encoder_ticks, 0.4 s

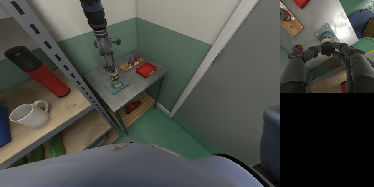R joints 138 -8 -120 105 -42 36 15, 584 251 1017, 0 0 -100, -98 -19 0, 32, tips 0 -28 177, 15 25 178, -15 28 178. Torso joints 592. Base. Camera 129 7 1397, 57 8 -82, 13 -99 0
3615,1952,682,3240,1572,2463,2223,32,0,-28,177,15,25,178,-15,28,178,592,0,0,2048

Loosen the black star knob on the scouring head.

3678,1917,618,3249,1698,2491,1718,17,0,1,165,15,6,171,-15,6,171,591,0,0,2048
